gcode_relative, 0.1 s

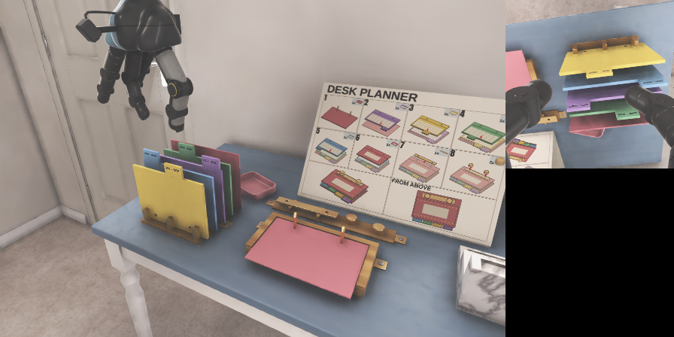R 605 -50 285, 0 1 -100, 1 100 1, 70, tips 0 -49 176, 30 125 157, 0 45 178, -30 125 157. Base. Camera 293 -522 450, 68 57 -46, 63 -77 -2

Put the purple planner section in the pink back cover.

G91 G1 X7.1 Y-0.1 Z-5.5 A0.4 B0.0 C-5.8 S49.4
M100 (thumb) 0.0 3.4 0.0
M100 (middle) 0.0 -3.5 0.0
